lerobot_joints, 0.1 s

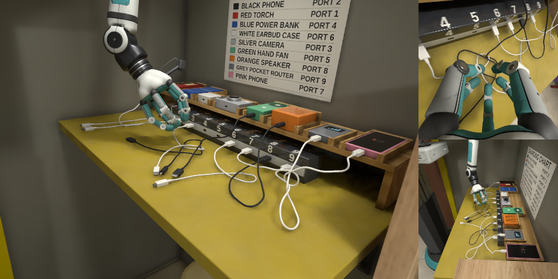R joints -14 66 123 61 -44 121, 451 -59 79, 36 -54 -76, -92 -33 -20, 33, tips 0 -24 147, 23 -8 147, 14 20 147, -14 20 146, -23 -8 146. Torso joints 964. Base. Camera 27 -681 300, 62 71 -34, 77 -64 5
{"j1.pos": -13.9, "j2.pos": 66.2, "j3.pos": 123.4, "j4.pos": 60.5, "j5.pos": -44.2, "j6.pos": 121.5, "grip.pos": 21, "thumb_x.pos": 0.0, "thumb_y.pos": -24.3, "thumb_z.pos": 146.5, "index_x.pos": 23.2, "index_y.pos": -7.6, "index_z.pos": 146.6, "middle_x.pos": 14.1, "middle_y.pos": 19.6, "middle_z.pos": 146.7, "ring_x.pos": -14.3, "ring_y.pos": 19.7, "ring_z.pos": 146.4, "little_x.pos": -23.3, "little_y.pos": -7.6, "little_z.pos": 146.4, "t1.pos": 963.7, "forward.pos": 0.0, "left.pos": 0.0, "turn_left.pos": 0.0}

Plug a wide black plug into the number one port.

{"j1.pos": -13.3, "j2.pos": 66.2, "j3.pos": 121.2, "j4.pos": 70.5, "j5.pos": -42.1, "j6.pos": 119.1, "grip.pos": 21, "thumb_x.pos": 0.0, "thumb_y.pos": -24.4, "thumb_z.pos": 146.5, "index_x.pos": 23.3, "index_y.pos": -7.7, "index_z.pos": 146.6, "middle_x.pos": 14.0, "middle_y.pos": 19.4, "middle_z.pos": 146.6, "ring_x.pos": -14.3, "ring_y.pos": 19.8, "ring_z.pos": 146.4, "little_x.pos": -23.7, "little_y.pos": -7.9, "little_z.pos": 146.5, "t1.pos": 963.7, "forward.pos": 0.0, "left.pos": 0.0, "turn_left.pos": 0.0}
